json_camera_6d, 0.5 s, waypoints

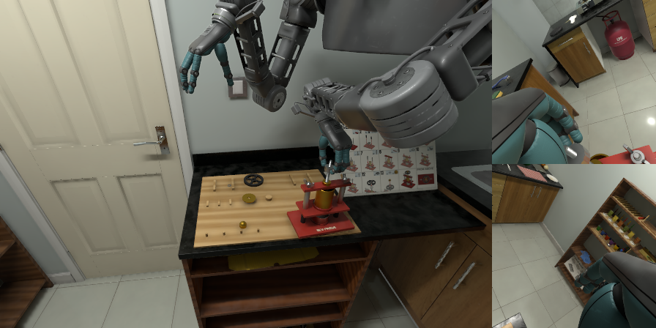R -90 -203 582, 2 86 52, -81 31 -49, 96, tips 15 -12 123, 21 106 124, 4 106 125, -13 107 122. L 253 7 687, 2 86 51, -45 -45 77, 30, tips 14 -24 124, 23 -69 125, 6 -69 125, -10 -43 55. Base. Camera 1465, -2 -86 -51
{"right": {"position": [-0.090, -0.203, 0.582], "rotation": [0.581, 0.410, -0.704, -0.814, 0.314, -0.489], "gripper": 0.096, "thumb": [0.015, -0.012, 0.123], "index": [0.021, 0.106, 0.124], "middle": [0.004, 0.106, 0.125], "ring": [-0.013, 0.107, 0.122]}, "left": {"position": [0.253, 0.007, 0.687], "rotation": [-0.894, 0.244, -0.376, -0.447, -0.451, 0.772], "gripper": 0.030, "thumb": [0.014, -0.024, 0.124], "index": [0.023, -0.069, 0.125], "middle": [0.006, -0.069, 0.125], "ring": [-0.010, -0.043, 0.055]}, "base": [0.000, 0.000, 0.000]}

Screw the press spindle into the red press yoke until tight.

{"right": {"position": [-0.090, -0.203, 0.582], "rotation": [0.581, 0.409, -0.703, -0.814, 0.314, -0.489], "gripper": 0.096, "thumb": [0.015, -0.012, 0.123], "index": [0.021, 0.106, 0.124], "middle": [0.004, 0.106, 0.125], "ring": [-0.013, 0.107, 0.122]}, "left": {"position": [0.255, 0.007, 0.688], "rotation": [0.061, 0.516, -0.854, -0.998, 0.052, -0.039], "gripper": 0.034, "thumb": [0.014, -0.023, 0.124], "index": [0.023, -0.071, 0.125], "middle": [0.006, -0.071, 0.126], "ring": [-0.010, -0.040, 0.065]}, "base": [0.000, 0.000, 0.000]}
